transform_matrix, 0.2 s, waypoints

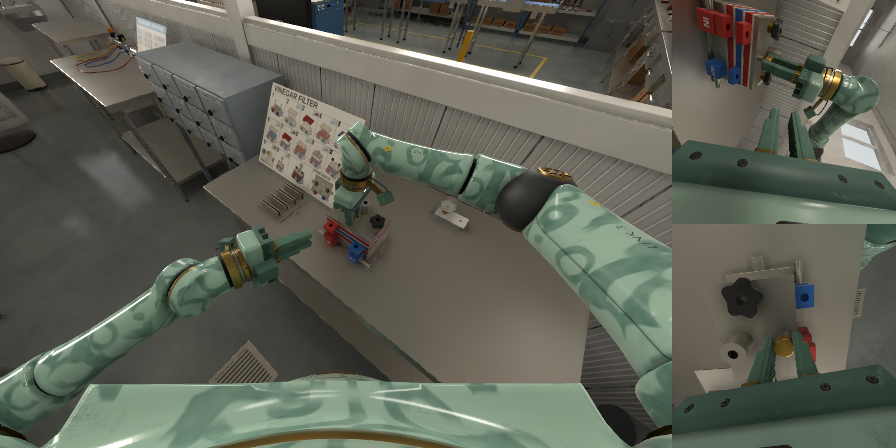R 496 -44 135, 0 0 -100, -84 55 0, 23. L 374 63 212, 56 -81 -18, 18 -9 98, 13. Base. Head 0 52. Camera 117 0 593, 61 0 -79, 0 -100 0
right matrix: -0.547 -0.837 -0.003 0.496 -0.837 0.547 -0.005 -0.044 0.005 0.000 -1.000 0.135; gripper: 0.023
left matrix: 0.809 0.182 0.559 0.374 0.581 -0.094 -0.809 0.063 -0.095 0.979 -0.181 0.212; gripper: 0.013
base: 0.000 0.000 0.000
head: -0.001 0.909

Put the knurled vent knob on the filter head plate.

right matrix: -0.377 -0.926 -0.003 0.498 -0.926 0.377 0.003 -0.044 -0.002 0.004 -1.000 0.136; gripper: 0.036
left matrix: 0.809 0.182 0.559 0.374 0.581 -0.093 -0.809 0.063 -0.095 0.979 -0.181 0.212
